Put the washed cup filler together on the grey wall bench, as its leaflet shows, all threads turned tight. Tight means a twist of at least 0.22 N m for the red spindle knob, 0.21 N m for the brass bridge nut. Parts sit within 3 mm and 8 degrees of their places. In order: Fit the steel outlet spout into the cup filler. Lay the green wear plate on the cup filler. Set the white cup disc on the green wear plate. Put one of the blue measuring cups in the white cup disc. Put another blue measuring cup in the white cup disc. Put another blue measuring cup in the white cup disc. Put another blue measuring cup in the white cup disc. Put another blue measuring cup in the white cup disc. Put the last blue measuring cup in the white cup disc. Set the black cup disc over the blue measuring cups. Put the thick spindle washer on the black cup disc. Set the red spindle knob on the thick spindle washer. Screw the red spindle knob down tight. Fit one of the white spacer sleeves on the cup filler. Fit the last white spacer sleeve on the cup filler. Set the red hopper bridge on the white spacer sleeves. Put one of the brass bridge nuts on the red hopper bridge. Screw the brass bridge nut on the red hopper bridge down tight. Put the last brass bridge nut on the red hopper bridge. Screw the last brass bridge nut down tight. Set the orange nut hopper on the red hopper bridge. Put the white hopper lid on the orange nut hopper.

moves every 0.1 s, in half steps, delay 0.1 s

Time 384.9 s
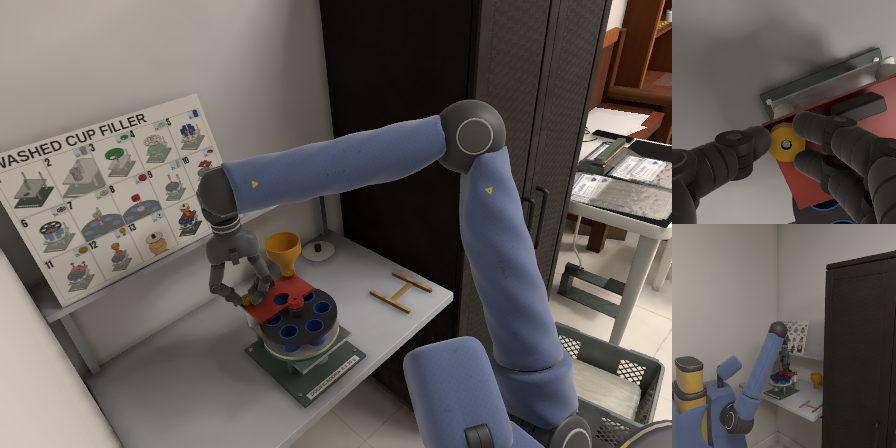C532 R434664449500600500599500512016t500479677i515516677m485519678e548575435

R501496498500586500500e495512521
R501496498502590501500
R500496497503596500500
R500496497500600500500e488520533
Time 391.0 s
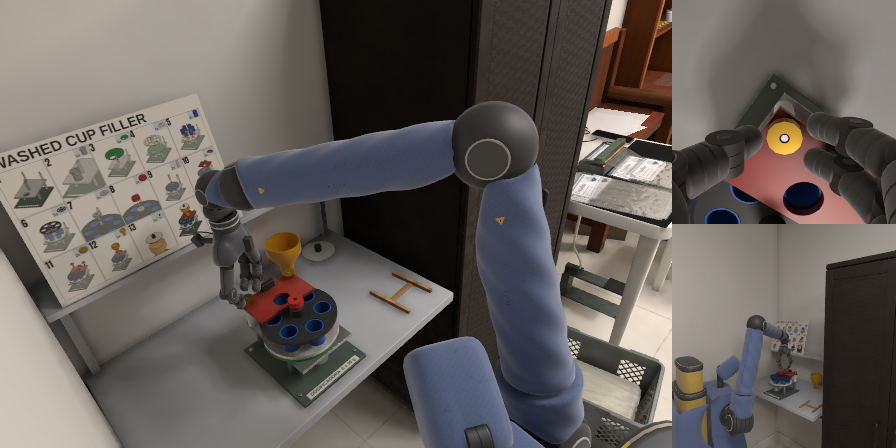C532 R434661448500600500506500600033t500472677i515527678m485527678e549564399

R501508496498404499500e498502506
R501514498498408499500e495502506
R501510498500438500500e496500505
R500502497500476500500
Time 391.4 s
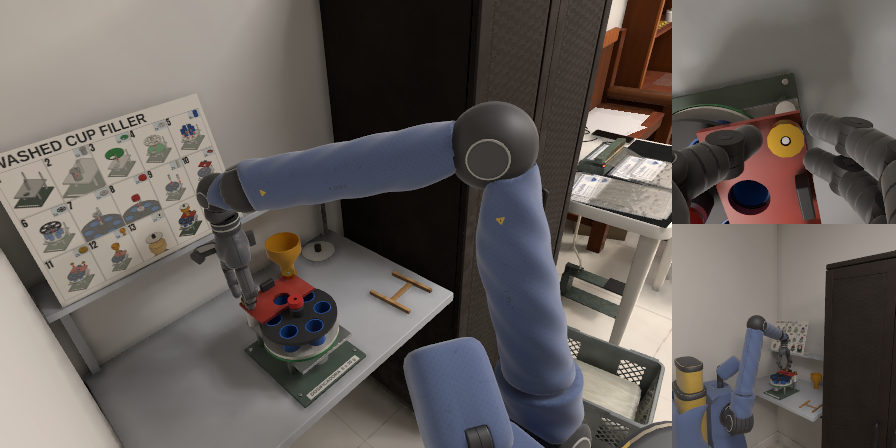C532 R434663449500600500441500581033t500472677i515527678m485527678e549564400

hold
hold
hold
R501498496500504500500t500504499i500498500m500497500
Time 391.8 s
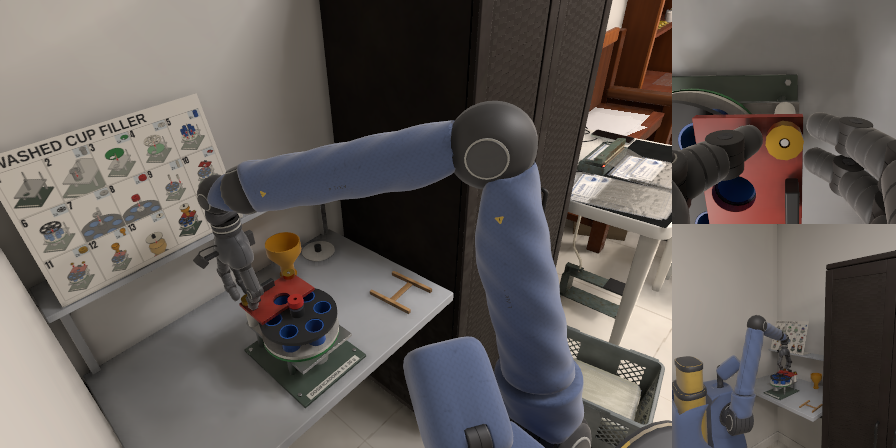C532 R434664448500600500437500578033t500472677i515527678m485527678e549564400

R501498496502510501500t500506499i500495500m500495500
R500498497502518501500m500495500
R500498497500526500500t500505500i500495500m500495500
R498498499500542500500t500499500i500495500m500495500e502510544
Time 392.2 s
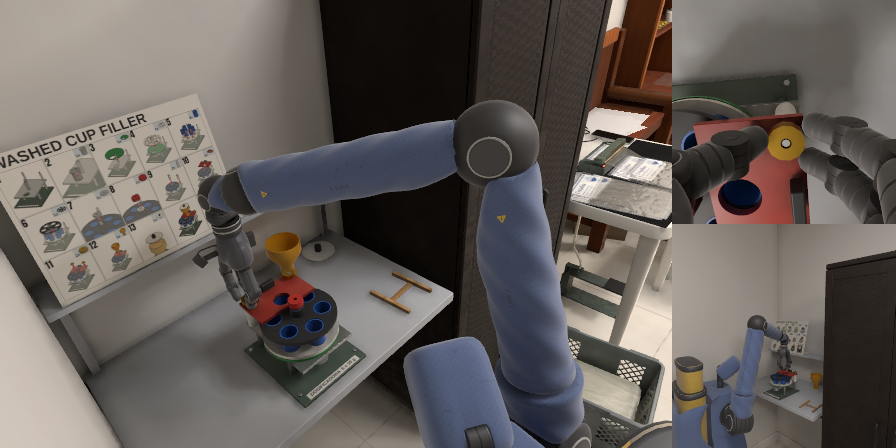C532 R435664448500600500448500585023t500477676i515522678m485522678e550564401

R497498498500560500500t500499500m500495500e503516570
R496498499500584500500i500499500m500499500
R497498498501604498500t500509498i500497499m500494498
R498498496501614498500t500517494i500491496m500489495e491518556
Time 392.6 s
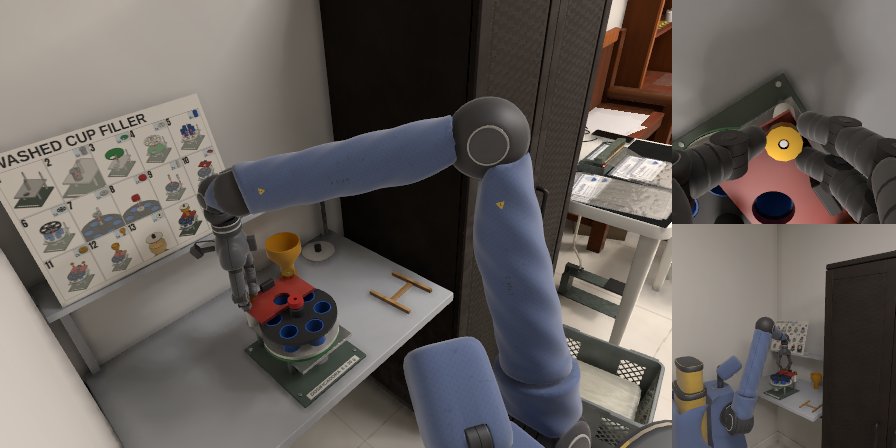C532 R434663449500600500507500600021t500476677i515519678m485520679e551567414

R498498499501614498500t500522491i500486494m500484493
R499498502501612498500t500519492
R498498499502612501500t500520492i500488496m500484494
R500496500502612501500t500519492
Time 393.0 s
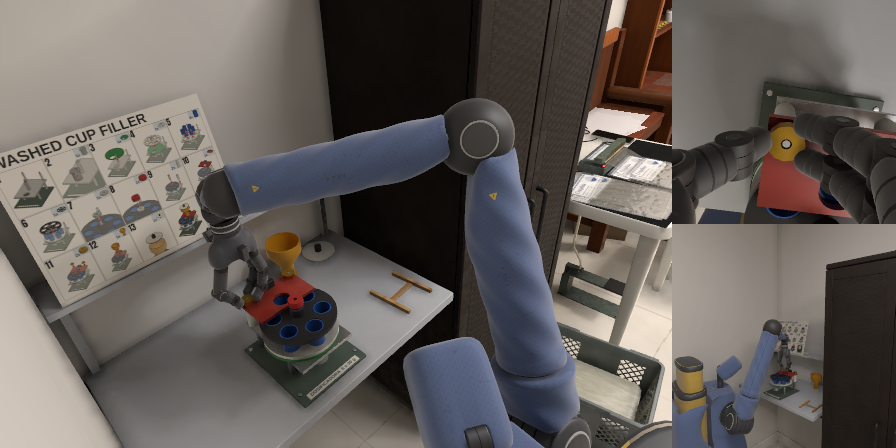C532 R434664449500600500580500560016t500479676i515516676m485519678e550571427

R500496500501610498500
R498498499501600498500i500489496
R500496497500588500500
R501496498500584500500e492512524
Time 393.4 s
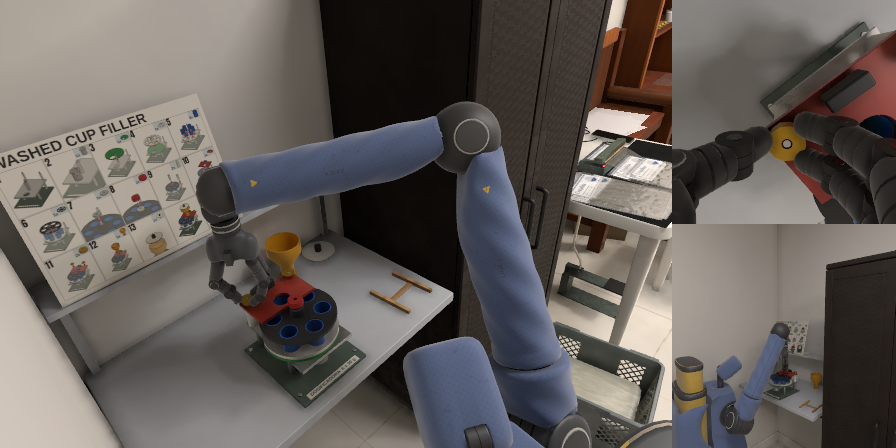C532 R434664449500600500599500487016t500480676i515516677m485519678e549576437

R501496498501590498500
R501496496501596498500e489518529
R500498497500600500500
R501496496500600500500e491522533
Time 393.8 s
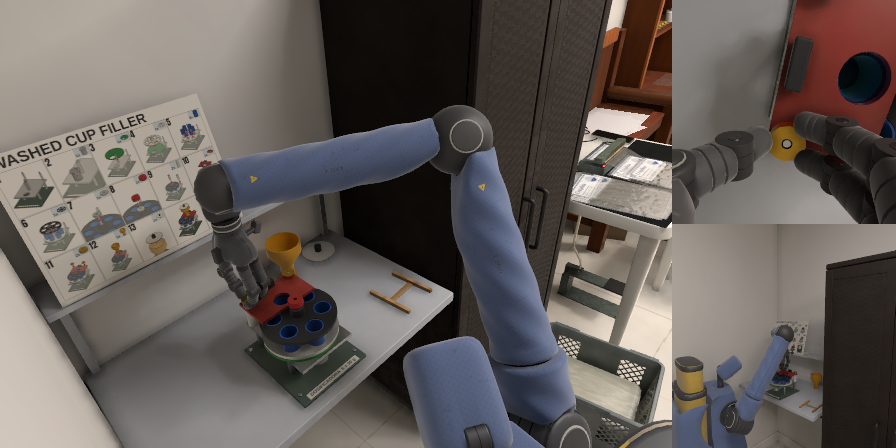C532 R435664450500600500566500425016t500480676i515516677m485519678e547580444

R501496496500594500500e494510515
R501496496501584498500e500492487
R501496496501572498500e504482471
R499496494500570500500e506484475
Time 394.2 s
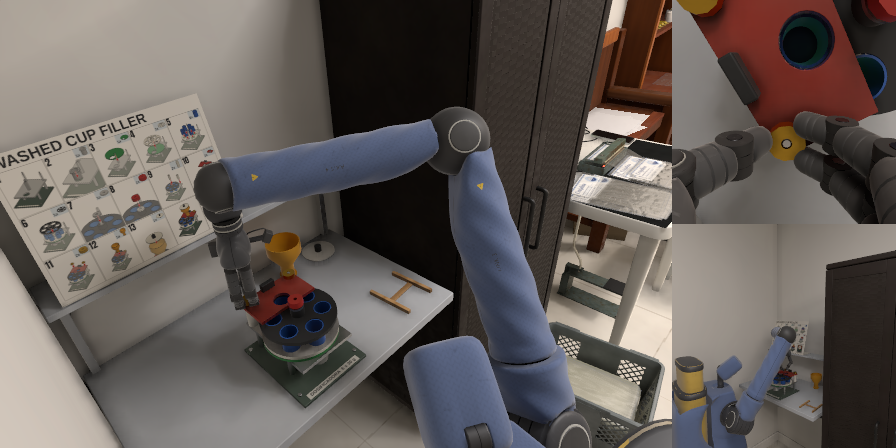C532 R435664449500600500507500400016t500479676i515516677m485519678e548579442

R501496496500570500500e504494488
R501496496502570501500e502498494
R498496496502572501500e502498497
R498496496500570500500e498502506
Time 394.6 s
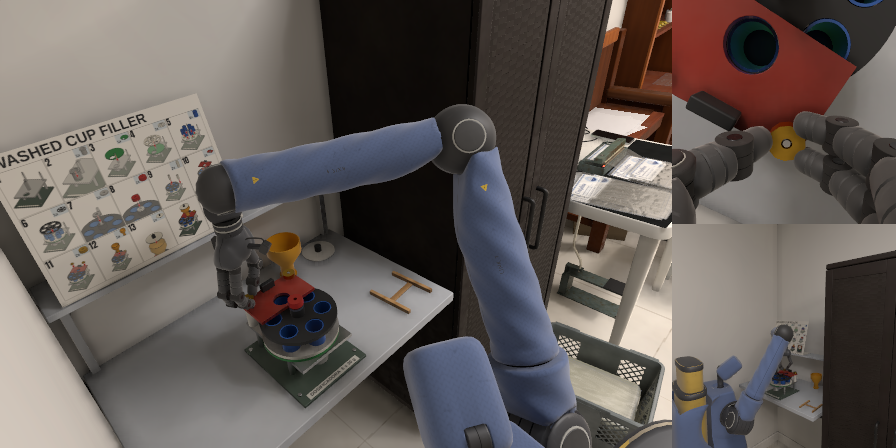C532 R435664449500600500455500411016t500479676i515516677m485519678e549577440

R498496496500570500500e499500502
R498496496500570500500e499502504
R498496496502572501500e499504504
R498496496502572501500e499502502
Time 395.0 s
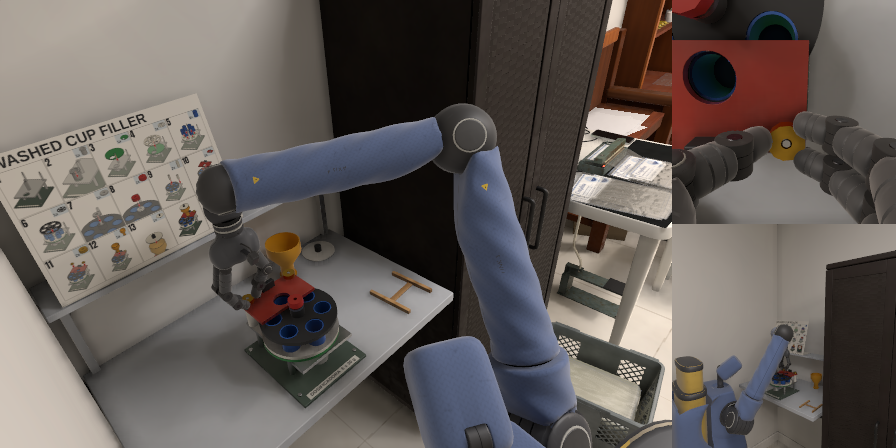C532 R435664449500600500415500447016t500479676i515516677m485519678e549577440

R498496496500570500500e496504505
R498496496500570500500e497500500
R498496496500570500500e498502503
R496496495502570501500e498502503
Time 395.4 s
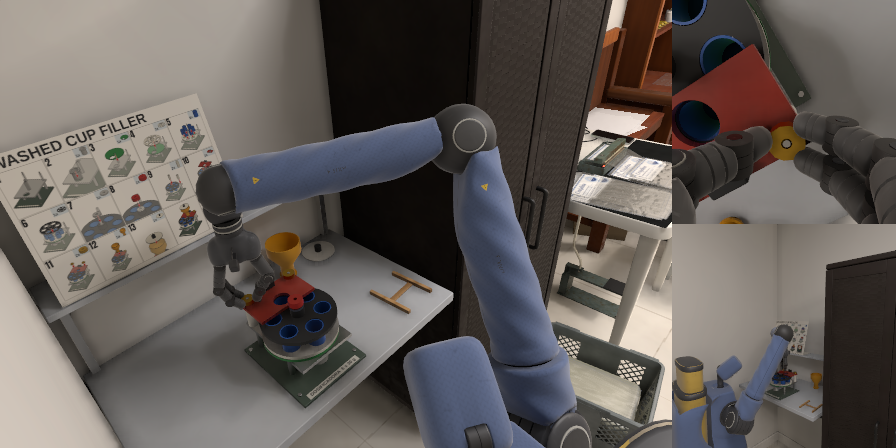C532 R435664448500600500400500499016t500479676i515516677m485519678e548578440

R497496498502570501500e498500499
R497496498500572500500
R497496498500570500500e494506508
R497496498500570500500e498498496
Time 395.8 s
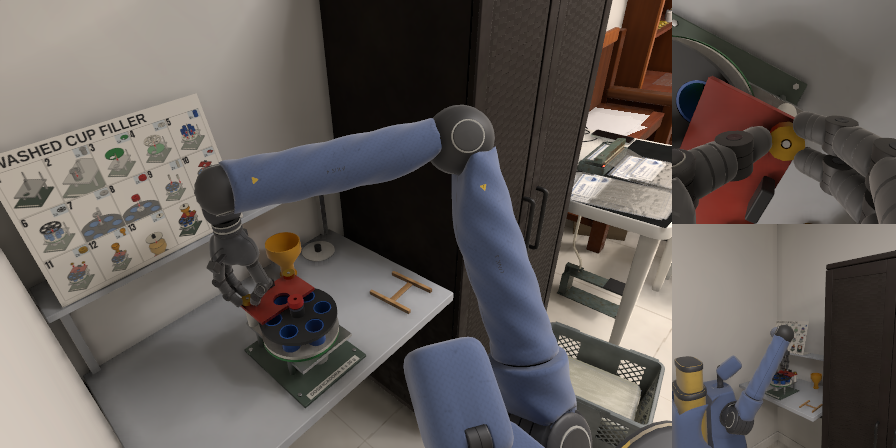C532 R435664448500600500413500550016t500479676i515516677m485519678e548578441

R497496498502568501500
R497496498502560501500
R497496498500546500500e492510514
R497496498500522500500
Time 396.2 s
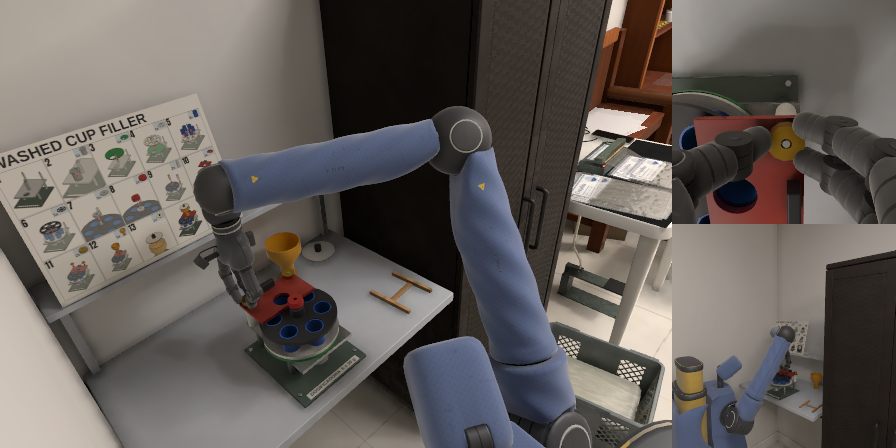C532 R435664448500600500443500582016t500479676i515516677m485519678e547580443

hold
hold
R500498497500500500500
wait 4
Rt500512495i500493497m500489496
